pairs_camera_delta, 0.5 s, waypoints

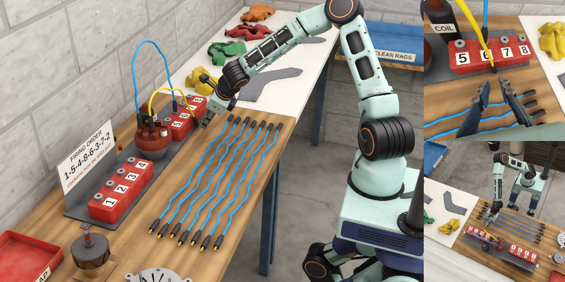R -19 -73 1645, -32 45 83, 37 -75 55, 27. Base. Camera 924, -2 -83 -56

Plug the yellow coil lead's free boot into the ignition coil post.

position x=-27 y=-4 z=+28 rotation rx=-0.4 ry=-1.2 rz=-0.2
